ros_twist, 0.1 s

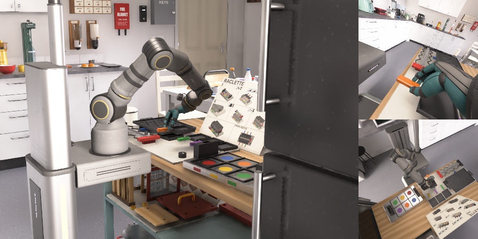R 349 68 974, -47 4 -88, 9 100 0, 11, tips 13 28 104, 20 51 106, 5 52 105. Base. Camera -612 -1451 1409, 54 81 -22, 83 -56 0

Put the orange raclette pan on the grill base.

twist: {linear: {x: 0.019, y: -0.013, z: 0.093}, angular: {x: 0.03, y: -0.02, z: -0.39}}
gripper: {position: 0.000}
thumb: {thumb_x: 0.010, thumb_y: 0.007, thumb_z: -0.008}
index: {index_x: 0.000, index_y: 0.000, index_z: 0.000}
middle: {middle_x: 0.000, middle_y: 0.000, middle_z: 0.000}
cmd_vel: {linear: {x: 0.000, y: 0.000}, angular: {z: 0.00}}
